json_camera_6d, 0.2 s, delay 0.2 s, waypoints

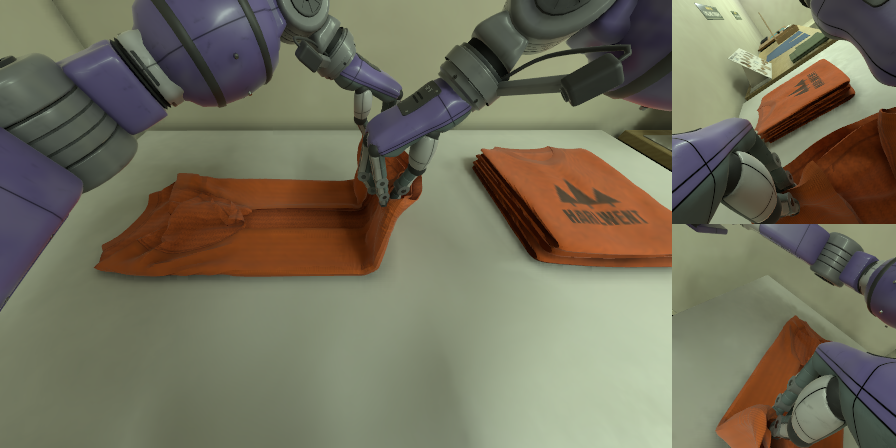R 73 -41 315, 0 66 75, -100 2 -2, 0, tips 15 37 125, 22 52 126, 3 53 125, -13 47 122. L 76 -157 418, 12 64 76, -98 21 -2, 0, tips 15 -36 125, 21 -50 126, 8 -50 125, -12 -47 122. Base. Head 0 49. Camera 1164, 0 -66 -75
{"right": {"position": [0.073, -0.041, 0.315], "rotation": [0.026, 0.752, -0.659, -1.000, 0.022, -0.016], "gripper": 0.000, "thumb": [0.015, 0.037, 0.125], "index": [0.022, 0.052, 0.126], "middle": [0.003, 0.053, 0.125], "ring": [-0.013, 0.047, 0.122]}, "left": {"position": [0.076, -0.157, 0.418], "rotation": [0.170, 0.742, -0.649, -0.978, 0.206, -0.022], "gripper": 0.000, "thumb": [0.015, -0.036, 0.125], "index": [0.021, -0.050, 0.126], "middle": [0.008, -0.050, 0.125], "ring": [-0.012, -0.047, 0.122]}, "base": [0.000, 0.000, 0.000], "head": [-0.002, 0.850]}

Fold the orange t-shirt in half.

{"right": {"position": [0.010, -0.062, 0.291], "rotation": [0.067, 0.749, -0.659, -0.998, 0.050, -0.045], "gripper": 0.000, "thumb": [0.020, 0.081, 0.100], "index": [0.018, 0.025, 0.112], "middle": [0.005, 0.040, 0.118], "ring": [-0.013, 0.048, 0.122]}, "left": {"position": [0.014, -0.179, 0.393], "rotation": [0.175, 0.738, -0.651, -0.972, 0.236, 0.005], "gripper": 0.000, "thumb": [0.021, -0.077, 0.103], "index": [0.018, -0.024, 0.112], "middle": [0.005, -0.038, 0.119], "ring": [-0.012, -0.048, 0.122]}, "base": [0.000, 0.000, 0.000], "head": [-0.002, 0.847]}
